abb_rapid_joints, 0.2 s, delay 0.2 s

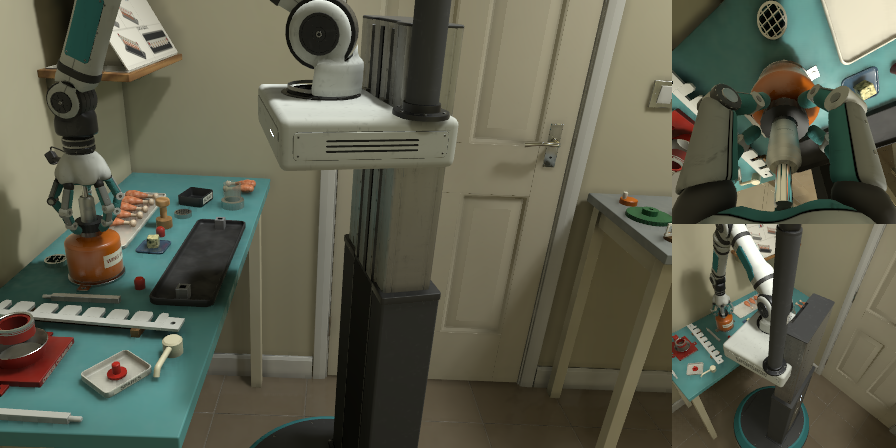R joints 19 47 110 1 23 168, 515 -152 130, 0 1 -100, -99 14 0, 64, tips 0 -39 146, 38 -12 146, 24 32 146, -23 33 146, -38 -12 146. Torso joints 911. Base. Camera 272 965 591, -23 -89 -40, -97 23 5
MoveAbsJ [18.7,47.2,110.1,0.9,22.7,168.4], vmax, fine, tool0;
g_MoveTo 63.6;
Set_thumb [0.0,-39.4,145.9];
Set_index [37.9,-12.3,146.3];
Set_middle [23.5,32.0,146.2];
Set_ring [-23.3,32.8,146.3];
Set_little [-37.9,-12.2,146.4];
Set_torso [911.3];
Set_base [0.0,0.0,0.0];

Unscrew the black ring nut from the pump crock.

g_MoveTo 38.5;
Set_thumb [0.0,-28.1,142.9];
Set_index [21.4,-6.8,141.0];
Set_middle [13.5,18.6,141.1];
Set_ring [-13.8,18.7,141.1];
Set_little [-21.4,-7.2,141.2];
Set_base [-0.1,0.1,0.0];
